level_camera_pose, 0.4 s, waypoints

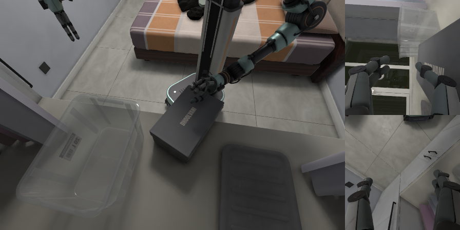R -501 417 729, 0 100 0, 57 0 -82, 126, tips 0 -75 146, 12 74 147, -12 74 147. L 75 524 405, -82 -2 -57, -2 100 -1, 55, tips 0 37 145, 12 -35 146, -12 -36 147. Camera 731, -3 86 51, 100 3 0
R375604432500600500557500418126t500500500i500500500m500500500 L519631351418498443498600499055t500500500i500500500m500500500

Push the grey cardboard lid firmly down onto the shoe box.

L504631334414510451508600505056
